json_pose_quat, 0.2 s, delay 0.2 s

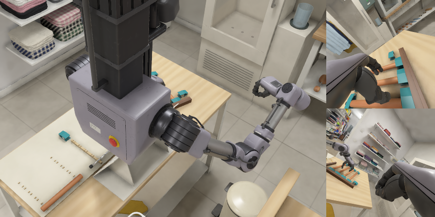R 602 -249 1142, 17 47 -87, 30 81 50, 0, tips 15 41 124, 21 51 125, 5 49 125, -12 41 60, -27 39 55. L 520 236 882, 8 -2 -100, -100 -4 -8, 58, tips 15 -10 124, 24 -83 126, 5 -83 125, -11 -40 66, -27 -38 59. Base. Camera -591 -588 2231, 56 39 -73, 62 -78 5
{"right": {"position": [0.602, -0.249, 1.142], "rotation": [0.044, 0.168, 0.951, 0.255], "gripper": 0.000, "thumb": [0.015, 0.041, 0.124], "index": [0.021, 0.051, 0.125], "middle": [0.005, 0.049, 0.125], "ring": [-0.012, 0.041, 0.060], "little": [-0.027, 0.039, 0.055]}, "left": {"position": [0.520, 0.236, 0.882], "rotation": [0.019, -0.721, 0.692, -0.035], "gripper": 0.058, "thumb": [0.015, -0.010, 0.124], "index": [0.024, -0.083, 0.126], "middle": [0.005, -0.083, 0.125], "ring": [-0.011, -0.040, 0.066], "little": [-0.027, -0.038, 0.059]}, "base": [0.000, 0.000, 0.000]}

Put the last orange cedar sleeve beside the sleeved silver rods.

{"right": {"rotation": [0.044, 0.169, 0.951, 0.255], "thumb": [0.015, 0.044, 0.123], "index": [0.021, 0.049, 0.124]}, "left": {"position": [0.433, 0.275, 0.881], "rotation": [0.013, -0.797, 0.604, -0.025], "index": [0.023, -0.084, 0.126], "little": [-0.027, -0.037, 0.059]}}
